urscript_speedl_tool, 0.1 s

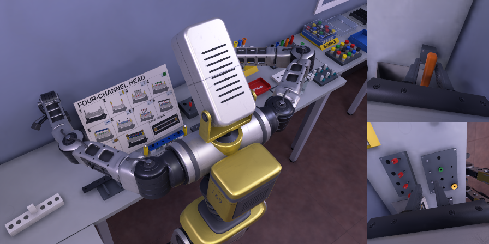R 182 1043 1051, 0 100 0, 56 0 -83, 27. L -459 1118 865, 0 100 0, -56 0 83, 34. Base. Camera 1216, 2 76 65, 100 -3 0

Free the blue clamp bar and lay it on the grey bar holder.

speedl(in_tool([0.000, 0.000, 0.000, 0.00, 0.00, 0.00]), a=5) # right
rq_move(192) # right
speedl(in_tool([0.001, -0.001, 0.061, 0.00, 0.00, 0.00]), a=5) # left
rq_move(176) # left
set_base([0.000, 0.000, 0.00])
